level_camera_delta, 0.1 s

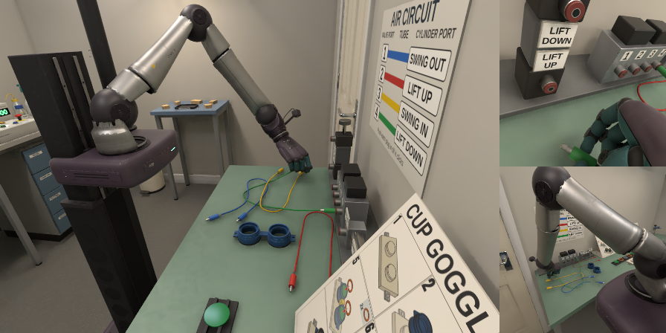R 155 425 826, 22 97 12, 48 0 -88, 1, tips 18 35 106, 19 57 108, 7 44 64, -10 41 57, -22 41 52. Base. Camera 454, -3 43 90, 100 7 0

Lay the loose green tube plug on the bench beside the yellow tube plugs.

R484506549497458503499t501505497i501494497m500500499r499501499l500500500 B500500500
